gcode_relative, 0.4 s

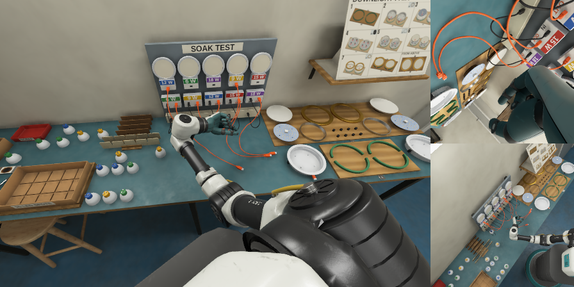R 418 -413 194, -70 -69 -18, 70 -62 -36, 13, tips 15 27 125, 15 67 125, 6 44 74, -10 40 66, -22 39 59. Base. Head -36 50. Camera 55 -49 717, 52 -38 -77, -59 -81 0

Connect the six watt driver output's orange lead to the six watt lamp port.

G91 G1 X-22.4 Y4.3 Z-24.4 A-0.6 B-12.0 C-10.9 S13.0
